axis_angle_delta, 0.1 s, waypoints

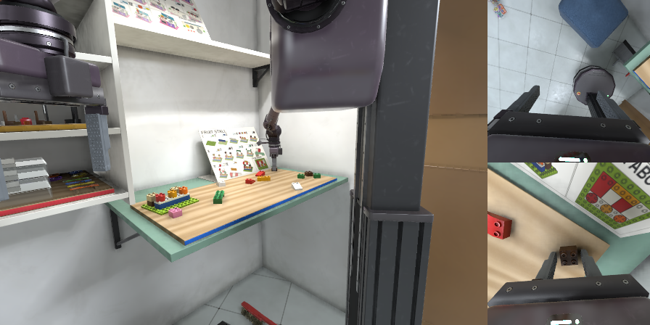R 184 -786 33, 0 0 -100, 1 -100 0, 46. L 347 350 260, 0 0 -100, 0 -100 0, 110. Base. Camera 100 560 308, 19 -97 -17, -98 -19 -4

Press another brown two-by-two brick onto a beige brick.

right position: 0.1 0.0 0.0; rotation: -0.64 0.75 0.17 0.3; gripper: 0.6
left position: 0.0 0.0 0.0; rotation: -0.58 -0.81 0.07 0.1
base: 0.0 0.0 0.0
